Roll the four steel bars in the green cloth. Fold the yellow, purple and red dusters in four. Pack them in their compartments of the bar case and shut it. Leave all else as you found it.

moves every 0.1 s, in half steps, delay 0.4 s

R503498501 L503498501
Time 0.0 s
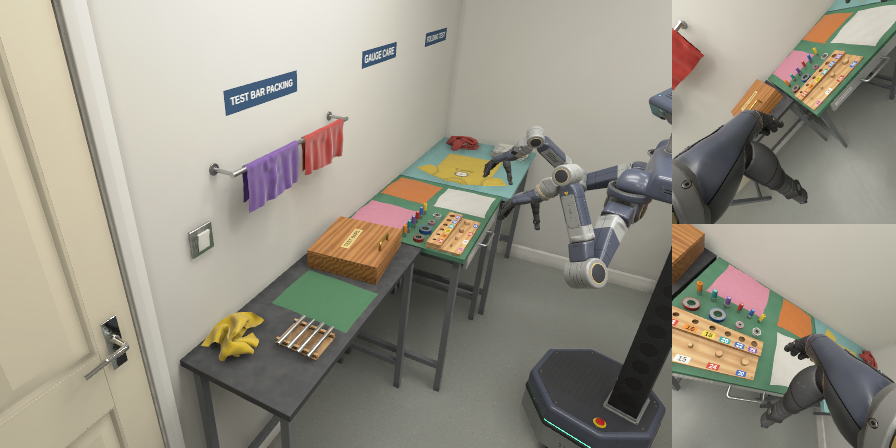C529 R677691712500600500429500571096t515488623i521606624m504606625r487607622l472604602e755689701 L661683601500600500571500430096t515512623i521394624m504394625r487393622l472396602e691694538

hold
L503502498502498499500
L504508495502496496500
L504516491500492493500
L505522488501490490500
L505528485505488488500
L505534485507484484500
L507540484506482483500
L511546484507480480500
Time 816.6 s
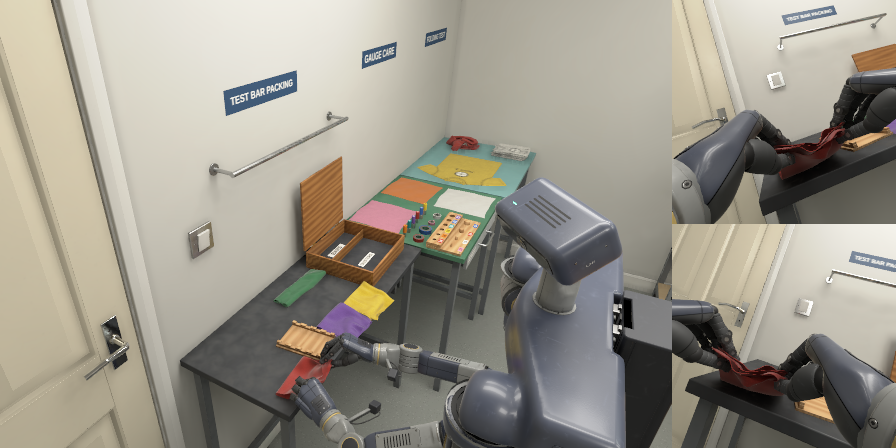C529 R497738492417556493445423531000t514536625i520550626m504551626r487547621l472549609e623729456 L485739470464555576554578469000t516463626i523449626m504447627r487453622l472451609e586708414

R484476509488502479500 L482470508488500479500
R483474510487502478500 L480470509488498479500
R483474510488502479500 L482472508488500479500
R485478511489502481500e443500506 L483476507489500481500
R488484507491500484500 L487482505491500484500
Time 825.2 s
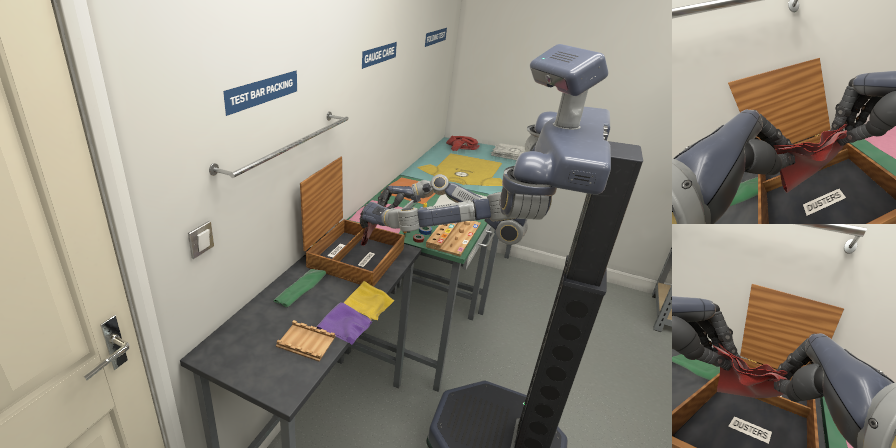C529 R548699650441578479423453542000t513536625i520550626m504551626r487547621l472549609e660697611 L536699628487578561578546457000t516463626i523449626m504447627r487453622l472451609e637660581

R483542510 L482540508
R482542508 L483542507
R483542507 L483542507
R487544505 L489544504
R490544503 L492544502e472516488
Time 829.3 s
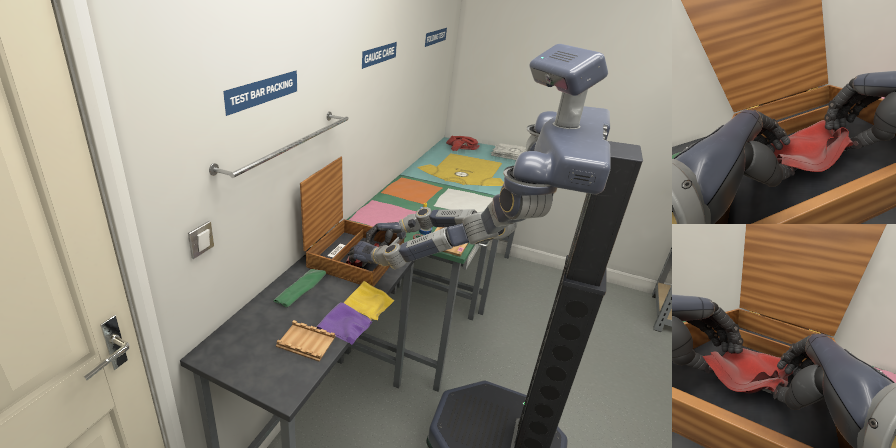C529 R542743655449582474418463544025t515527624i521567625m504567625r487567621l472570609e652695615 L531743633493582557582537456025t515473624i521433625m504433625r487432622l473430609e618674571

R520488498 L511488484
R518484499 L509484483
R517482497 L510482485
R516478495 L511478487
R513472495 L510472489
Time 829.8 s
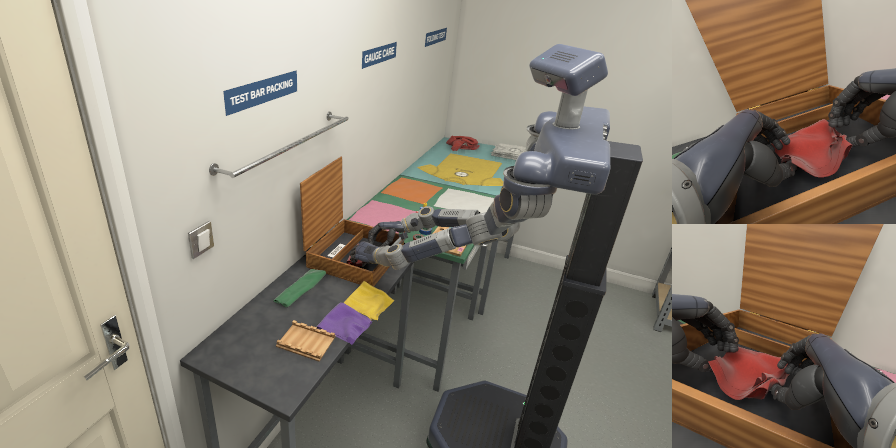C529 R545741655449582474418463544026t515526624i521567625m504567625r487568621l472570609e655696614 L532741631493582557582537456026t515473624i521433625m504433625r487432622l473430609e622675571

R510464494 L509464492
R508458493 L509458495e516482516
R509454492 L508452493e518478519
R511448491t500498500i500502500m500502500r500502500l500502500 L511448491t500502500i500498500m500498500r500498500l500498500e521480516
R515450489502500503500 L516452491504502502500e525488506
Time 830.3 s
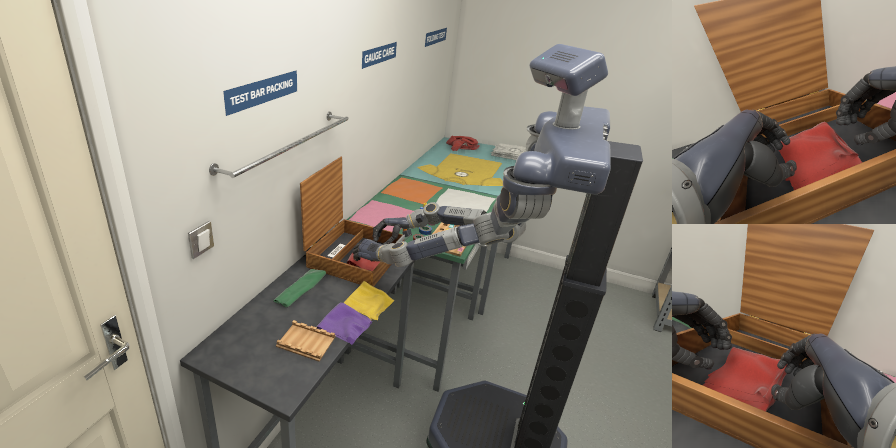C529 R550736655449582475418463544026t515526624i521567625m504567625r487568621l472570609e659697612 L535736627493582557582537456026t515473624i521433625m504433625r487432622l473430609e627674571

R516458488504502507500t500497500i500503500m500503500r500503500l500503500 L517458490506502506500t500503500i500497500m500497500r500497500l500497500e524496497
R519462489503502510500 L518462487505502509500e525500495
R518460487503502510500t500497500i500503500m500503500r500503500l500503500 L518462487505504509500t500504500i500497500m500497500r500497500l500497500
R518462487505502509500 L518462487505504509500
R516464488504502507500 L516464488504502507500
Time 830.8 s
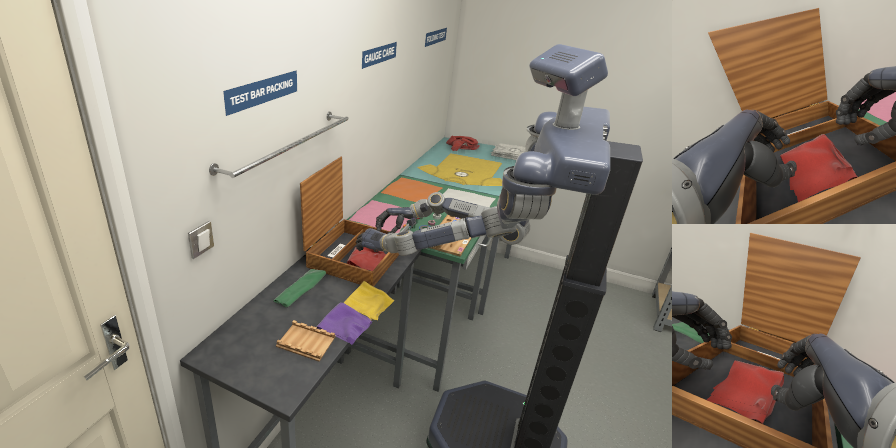C529 R552724653448582475419461544028t515525624i521569625m504569625r487569622l472571609e663697611 L538724626493581558581538456028t515475624i521431625m504431625r487431622l473429609e634670574

R511478491502502503500 L510478494503502505500
R504492495 L503492498
hold
hold
hold
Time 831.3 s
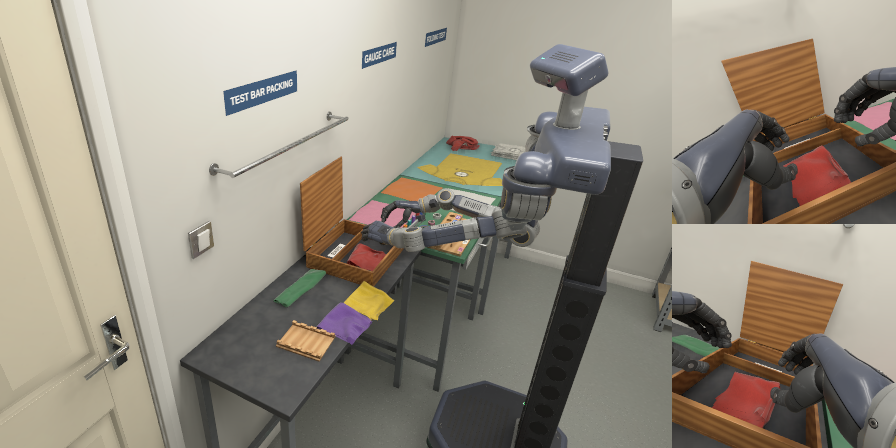C529 R557713651441578479423454544035t514522624i521572625m504572625r487573622l472575609e671698609 L542714623488578561577546456036t515479624i521428625m504428625r487427622l473426609e641670572

R504500491503500505500t501498500i500501500m500501500r500501500l500501500 L507500491502500503500t501501500i500499500m500499500r500499500l500498500
R507502484505500509500t501496500i500503500m500503500r500503500l500503500 L511502487504500507500t501503500i500497500m500497500r500497500l500496500
R507502477507498512500l500503500 L512506481507498512500l500497500
R510504473507498517500t500497500i500503500m500503500r500503500l500504500 L513506479509498516500t500505500i500496500m500496500r500495500l500496500
R512508470508500518500t500497500i500503500m500503500r500503500l500504500 L514508476510500517500m500497500
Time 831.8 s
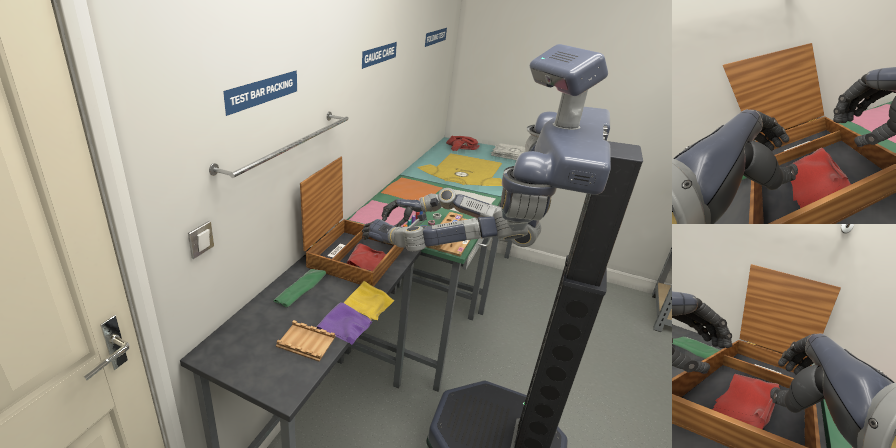C529 R557713650441578480423453544035t514522624i521572625m504572625r487573622l472575609e672698609 L542713623487578562576547456036t514479624i521428625m504428625r487427622l473425609e642671572

R513508467511500519500t500497500i500503500m500503500r500503500 L514508473511500519500t500504500i500496500m500496500r500496500l500496500
R510508466511498519500t500495500i500504500m500504500r500504500l500504500 L517508474511498519500t500503500i500496500m500496500r500497500l500497500
R511510468511498519500t500497500l500502500 L517508474511498519500t500503500r500497500l500497500e515512475
R511510468511498519500t500495500i500505500m500505500r500505500l500504500 L517510474511498519500t500504500i500496500m501496500r500496500l500496500
R513510467510498522500t500498500i500503500m500502500r500503500l500502500 L514510473511498519500l500497500
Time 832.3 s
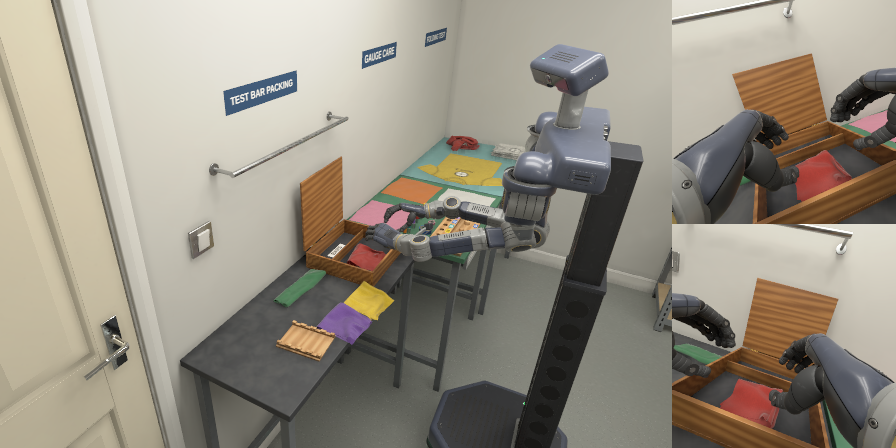C529 R559714645432571484430441540044t515518624i521576625m504576625r487577622l472580610e680697607 L545714619478572566570559460045t515484624i521423625m504423625r487422622l473420609e647678563

R511508468510500522500t500495500i500505500m500505500r500505500l501504500 L514510473511500519500t500505500i500495500m500495500r500495500l500496500
R512506470512500521500t500497500i500502500m500502500r500502500 L516508472511500519500t500503500i500498500m500498500r500498500l500498500
R511506468512498521500t500494500i500505500m500506500r500505500l501504499 L517508474511500519500t500505500i500495500m500495500r500495500l500496499
R511508468512500521500t500497500i500502500m500503500r500502500l500502500 L517510474511498519500t500502500i500498500m500498500r500498500l500499500
R511510468512500521500t500494500i500506500m500506500r500506500l500504499e495498484 L515510475511498519500t500506500i500495500m500494500r500495500l500497499
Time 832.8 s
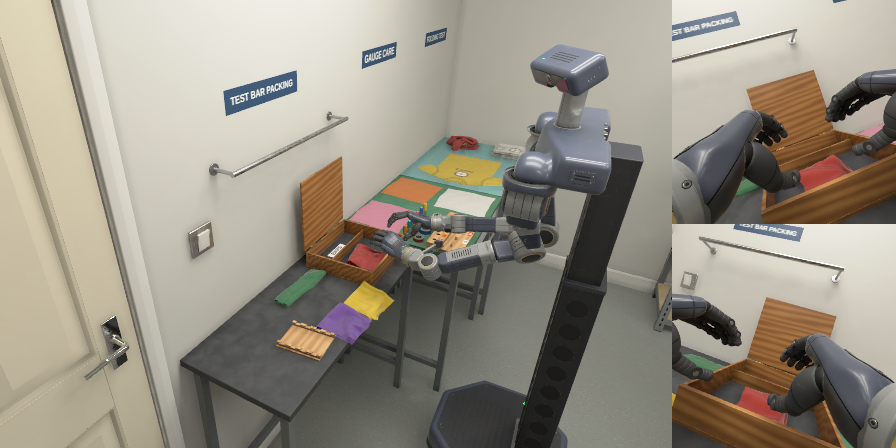C529 R562716636420559489441426532055t515512624i521582625m504582625r487583622l472585610e688696606 L549716612465559572559574468056t515489624i521417625m504417625r487417622l473414609e651681556

R511510468511498519500t500497500i500503500m500503500r500503500e491500484 L515508475511500519500t500502500i500498500m500498500r500498500
R510508469510498517500t500495500i500505500m500505500r500506500l500505498e490502492 L514508476511500519500t500505500i500495500m500495500r500495500l500496498
R509506472510498517500r500503500l500503499e491502496 L512508477509500516500t500502500i500498500m500498500r500498500l499496499
R507506477506498515500t500496500i500504500m500504500r500504500l500503499 L510506482507500512500t500504500i500496500m500496500r500496499l499493498
R506504483504500511500 L508504486506498510500t500503500
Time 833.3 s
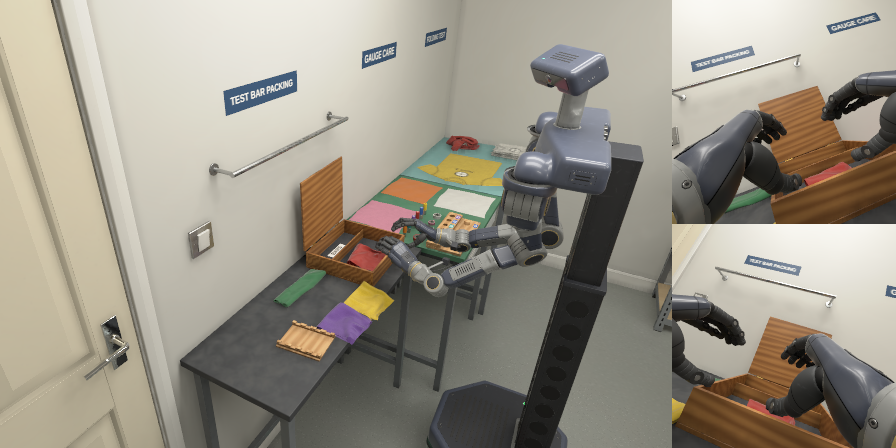C529 R564718628410543495457413524067t515506624i521588625m504588626r487588622l473590609e689695602 L552718605454544577544587477067t515494624i521412625m504412625r487412622l473409609e650682554

R505502488503500505500 L506502490
R502500496
hold
hold
hold
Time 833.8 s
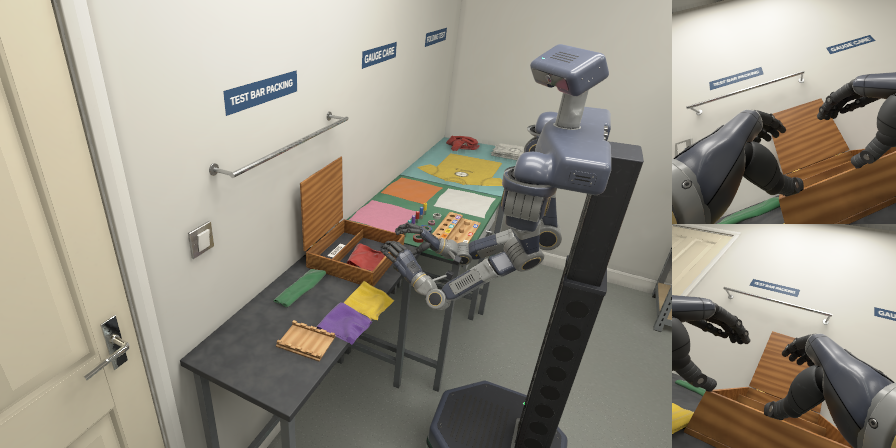C529 R566720622405530497470406517079t515500624i521594626m504594626r487595622l473595607e687696601 L555720600448531580531594484078t515499624i521407625m504406625r487406621l473406608e647685552

hold
L501500502
hold
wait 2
B499503500
B496512499
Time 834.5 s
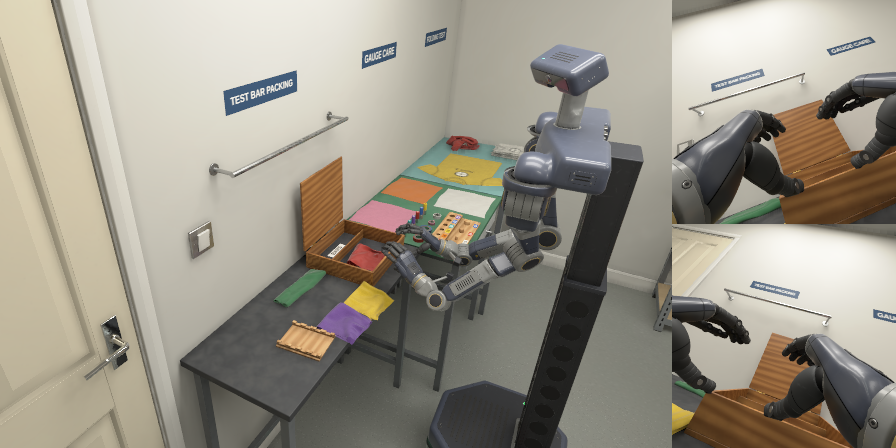C529 R566720621405530497470406516080t515499624i521594626m504595626r487595622l473595607e687696601 L555720600448530580531594485079t515501624i521406625m504406625r487405621l473406607e647685552

B491525497
B487538495
B484548494
B481554493
B480556493
B482553494
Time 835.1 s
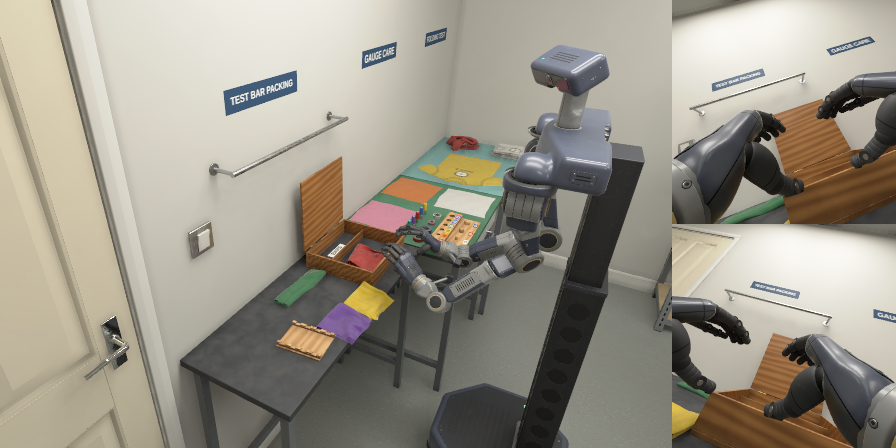C529 R566720616405530497470406517080t515499624i521594626m504595626r487595622l473595607e686696590 L555720594448531580531594484079t515501624i521406625m504406625r487405621l473406607e646685542

B485546494
B488536495
B492523497
B496509499
hold
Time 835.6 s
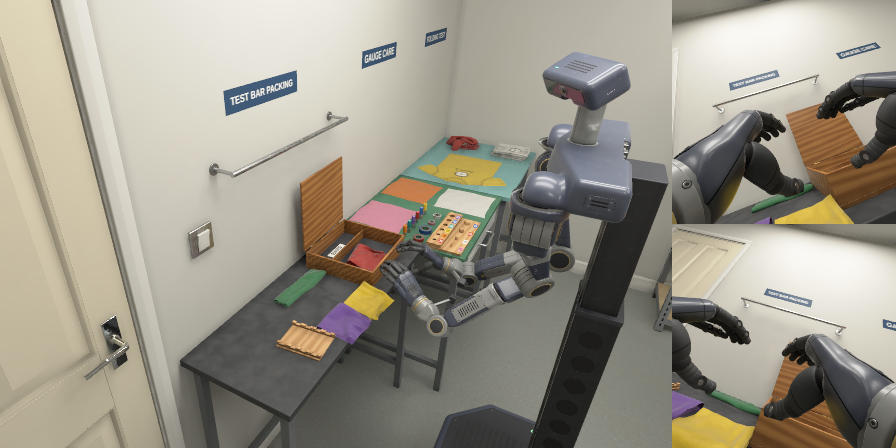C529 R563720588405530500470406517080t515499624i521594626m504595626r487595622l473595607e683696565 L551720567450530581531594484079t515501624i521406625m504406625r487405621l473406607e642685518

hold
hold
hold
hold
hold
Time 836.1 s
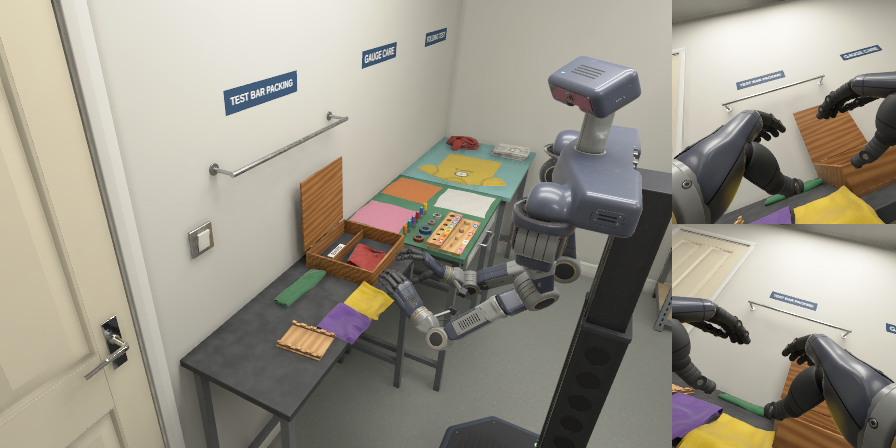C529 R562720578405530501471406517080t515499624i521594626m504595626r487595622l473595607e682696553 L550720557451530582531594484079t515501624i521406625m504406625r487405621l473406607e640685507

hold
hold
hold
R502506499e500508500 L502506499e500508500
R501518497e500520500 L501518497e500520500
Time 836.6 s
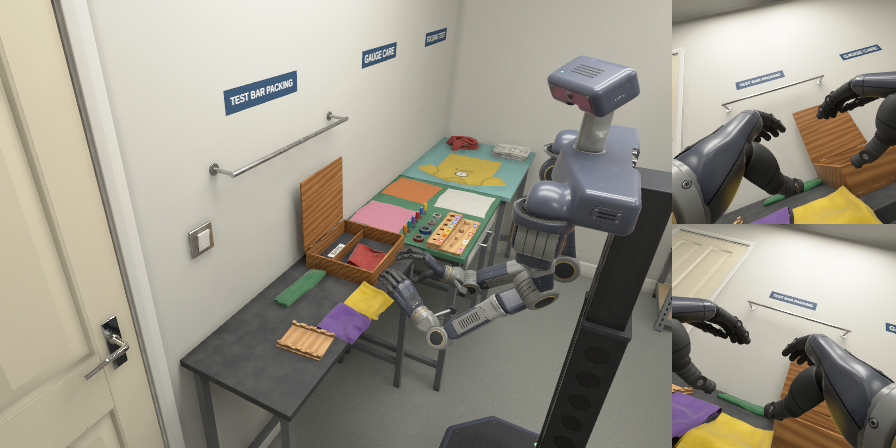C529 R562720579405530501471406517080t515499624i521594626m504595626r487595622l473595607e682696554 L550720557451530582531594484079t515501624i521406625m504406625r487405621l473406607e640685507

R501532497e500534500 L501532497e500534500
R502542499e498542501 L501542497e497542499
R502552499e495544503 L502552499e495546499
R502550499e496542505 L502550499e495544499
R502544499e498542504 L501544497e497542499
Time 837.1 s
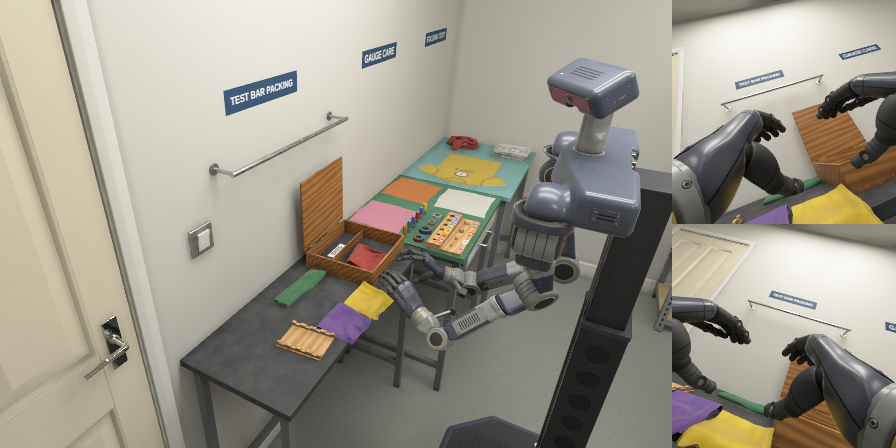C529 R562722579405530501470406517080t515499624i521594626m504595626r487595622l473595607e682698554 L550722558451530582531594483079t515501624i521406625m504406625r487405621l473406607e640687507

R501538497e500540500 L501540497e500542500
R501538497e499542498 L502540499e500542500
R502538499e500542500 L502538499e500540500
R502538499e500540500 L502536499e501540502
R502538499e500540500 L502538499e500540500
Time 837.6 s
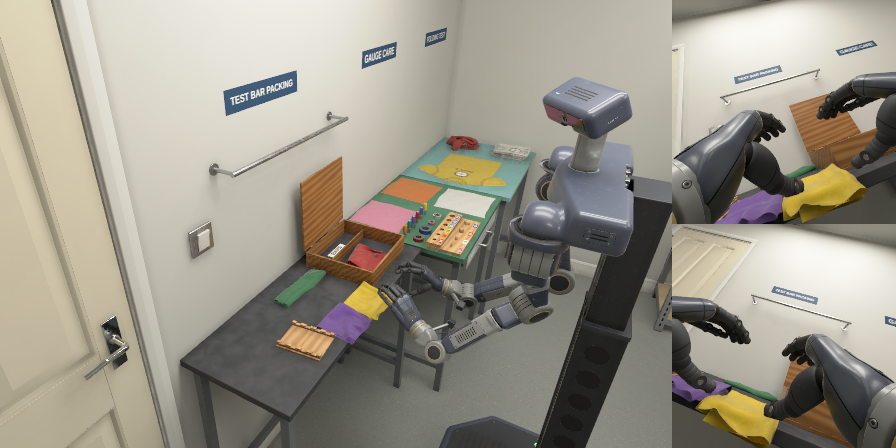C529 R562735579405530500471406517080t515499624i521594626m504595626r487595622l473595607e681709554 L550735558451530582530594484079t515501624i521406625m504406625r487405621l473406607e639699506

R502538499e500540500 L502538499e500540500
R502538499e500540500 L499538498e500540500
R501536497e500540500 L499536498e500540500
R499528498e503540498 L501530497e505538501
R502516499e502528496 L502516499e506524503
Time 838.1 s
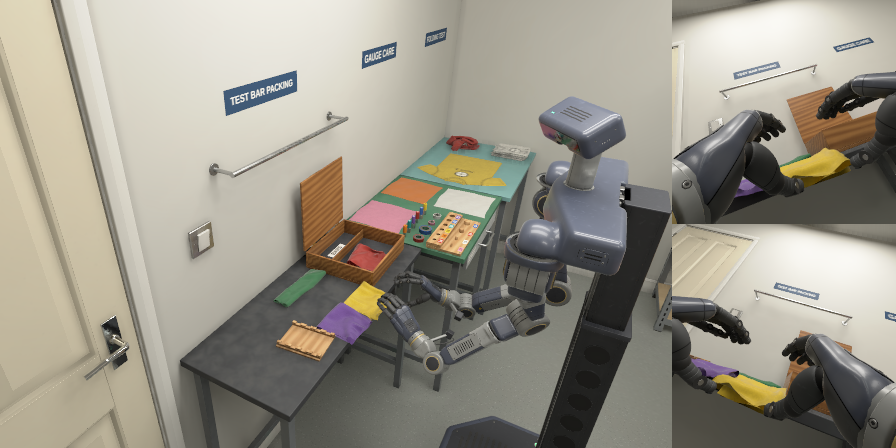C529 R562747579405530501471406517080t515499624i521594626m504595626r487595622l473595607e681722554 L550747558451530582531594484079t515501624i521406625m504406625r487405621l473406607e639712506

R502504499
hold
hold
hold
hold
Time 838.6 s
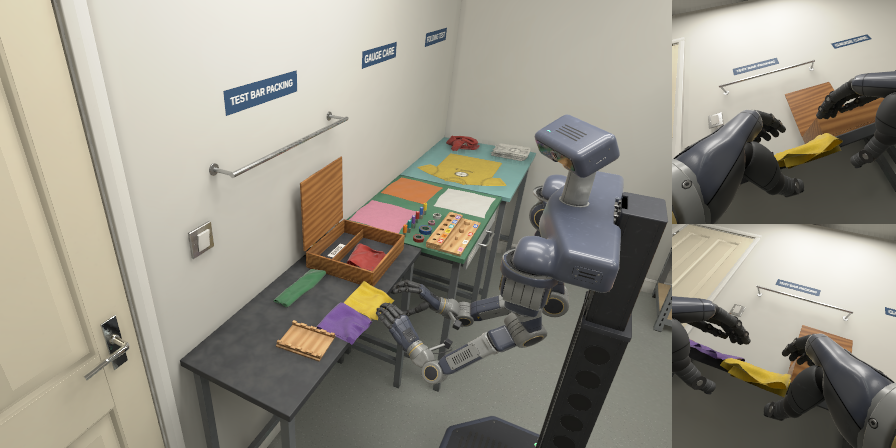C529 R562754579405530501470406517080t515499624i521594626m504595626r487595622l473595607e682730554 L550754558451530582531594484079t515501624i521406625m504406625r487405621l473406607e640719507

R498500501 L497500502
R495502503501498502500t500501500r500499500 L491502508501500502500
R491502508m500499500 L484504512
R487502510499496503500m501500500 L480504514501502502500
R485502511499496503500t500505501i499497501m501499500 L477504516
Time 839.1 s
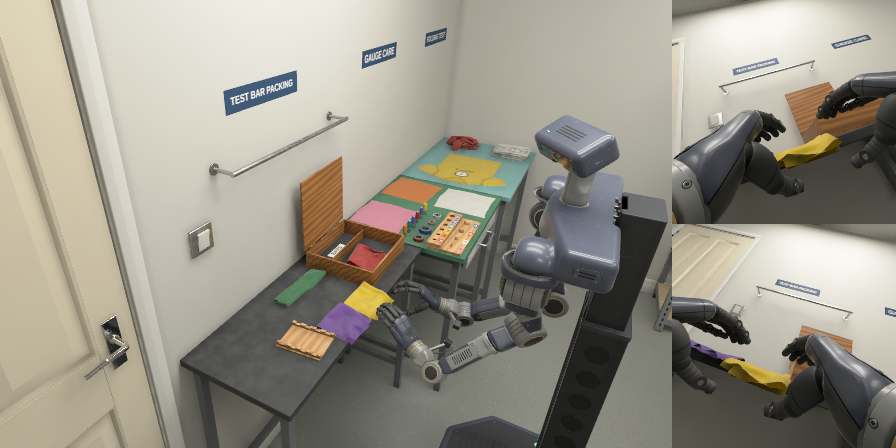C529 R562754579405530501471406517080t515499624i521594626m504595626r487595622l473595607e682730554 L550754558451530582531594484079t515501624i521406625m504406625r487405621l473406607e640719507

R484502509501496502500t500501500i499500500m501500500 L475504517502500503500t500499500i500501500m500501500r500501500l499499500
R484502509502496503500t500504500i500498500m500499500 L473504518500500504500
R484502509500496504500t500498499i500500499r500499500l500499500 L473504518
R483502510499496503500t500504500i500499500m499498500 L473504518501500502500
R484502509501496502500t500499500i500501500m499500500 L472502519t500499500m500501500
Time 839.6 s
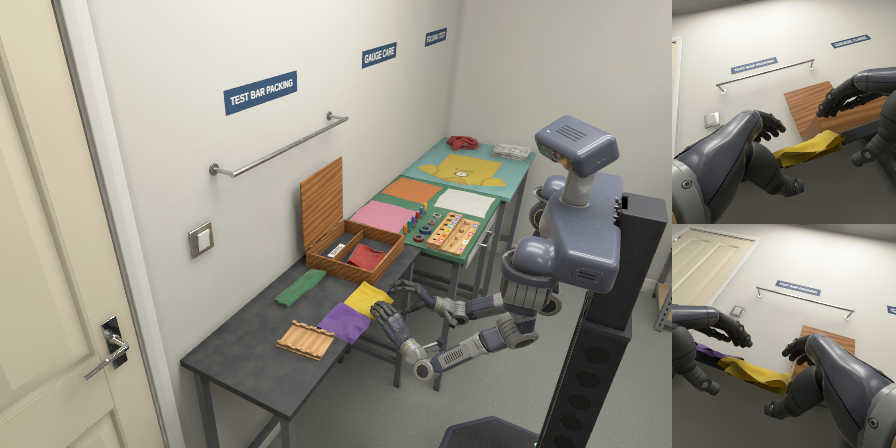C529 R558755581404528498472405517076t515502625i521593626m504594626r487594622l473595607e678731557 L544755562451529582529594484079t515500624i521406625m504406625r487405621l473406607e635721507

R484502509502496503500t500499500i500499500m500499500l500498501 L470502520
R484502509m500499500r500499500l500497501 L472502519t500499500i500501500m500501500r500501500l500501500
R486500508502498503500l500498501 L477502516m500501500
R488500507502500503500m500500499r500498500l500501500 L481502511t500498500i500502500r500502500l500501501
R486500508502500503500t500501500m500499500l500501500 L486502508m500501500l501502501
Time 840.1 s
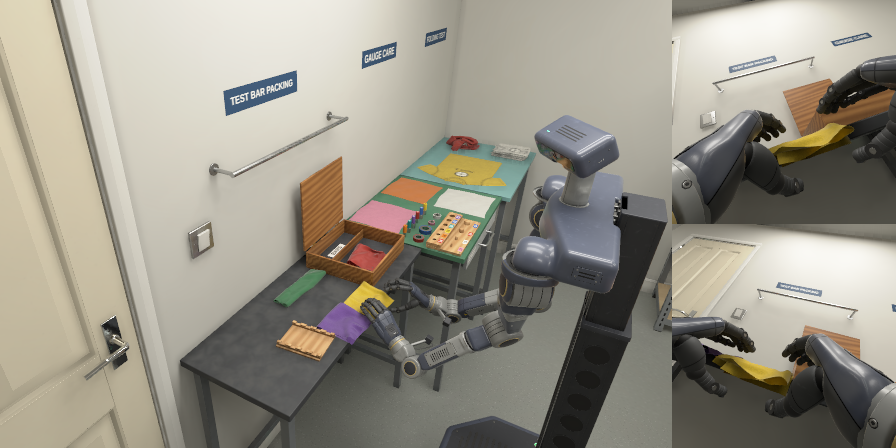C529 R554756584403525494474405515074t515504625i521593626m504593626r487593622l473594607e672732562 L536757567451527583527595485077t515499624i521407625m504407625r487406621l472405607e625722509

R485502506502500503500m501500500 L490502506t500498500i500502500r500502500l500501501
R487500505502500503500t500505500i500497500m500498500 L495500503m500501500
R487500505502500503500t500501500i500498500r500499500l500499500 L498500501t500497500i500503500m500504500r500503500l500502501
R488500507t500506500i500497500m500498500 Lt500493500i500504500m500502500
R490498506t500499500i501500500r500499500 L501500497t500495500i500504500m500503500r500504501l500503501
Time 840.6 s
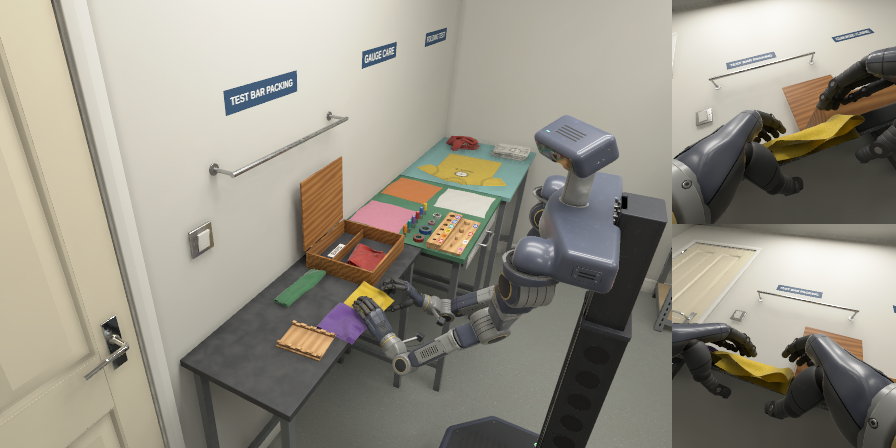C529 R549756587403522494477404513074t515503624i521591625m504592625r487591622l473593608e666732567 L530758571451527583527595485074t515498624i521409625m504408625r487408621l473407608e617721511

R493498504l500499501e485500497 L501502497t500496500i500503500l500503501
R495498503i500501500l500498501e488500495 L502504499t500491500i500506500m500504500r500504500l500503500
Rl500499501 L503504498t500498500i500502500m500501500r500505500l500505500
Rl500501500 L503504498t500501500m500503500r500501500l500501500
L503502498
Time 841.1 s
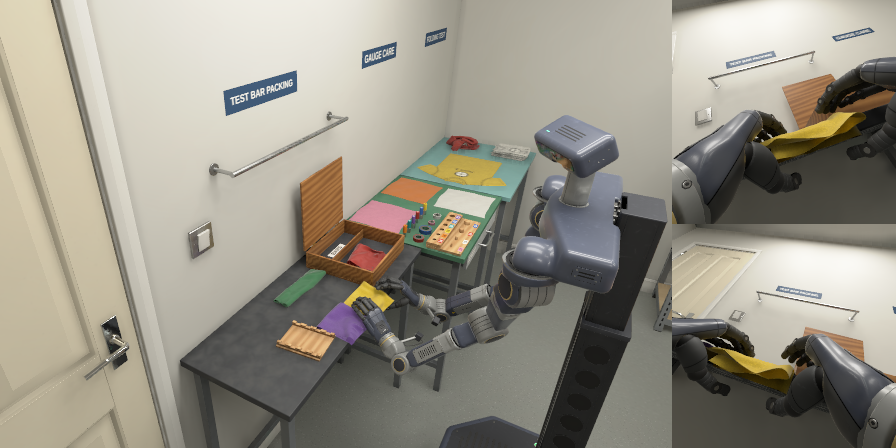C529 R546756588402520494479403512068t515506624i521589625m504590625r487590622l473592608e661732570 L530758572451527583527595485064t515492624i521414625m504412625r487412622l473411609e615721511

L503502498
hold
hold
hold
hold
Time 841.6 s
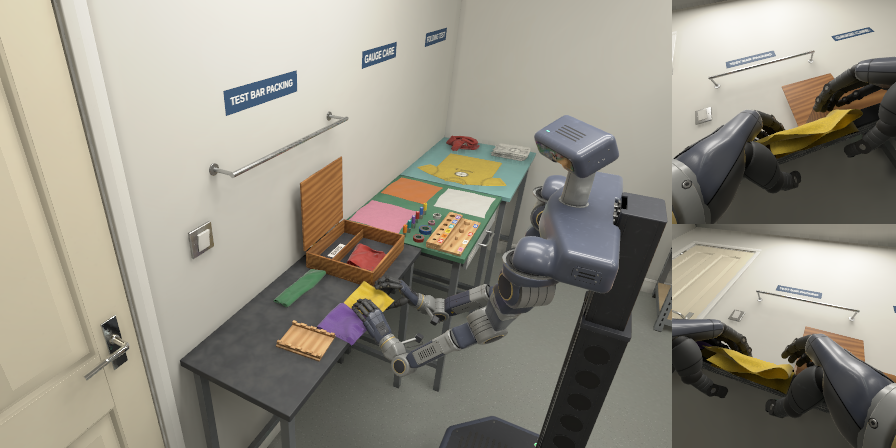C529 R545756589402520494479403512070t515505624i521589625m504590625r487590622l473591608e660732569 L530759572451527583527595484059t515490624i521416625m504415625r487415622l473413610e614722511

Ll499500499
hold
hold
Ll500499500
hold
L502500499
L502502499
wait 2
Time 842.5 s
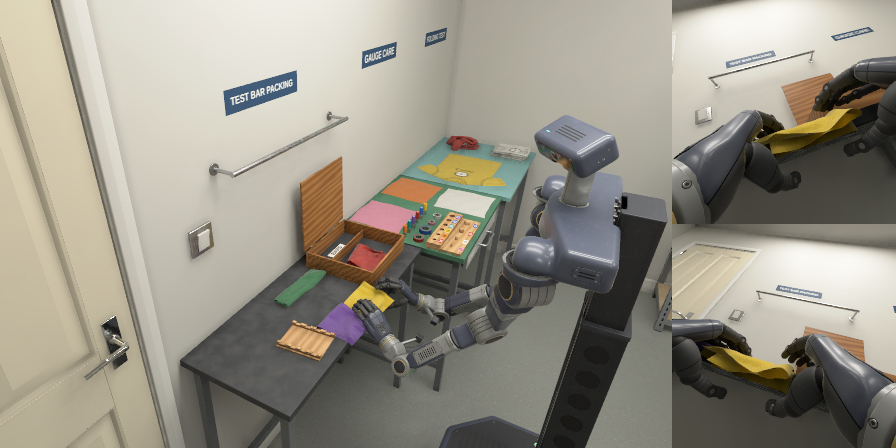C529 R545756589402520494479403512070t515505624i521589625m504590625r487590622l472592608e660732569 L530760571451528583527595484059t515490624i521416625m504416625r487415622l472413609e614722511

hold
hold
hold
Ll500501500
hold
L499500498l500501501
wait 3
L503502498l501500500
L505502497
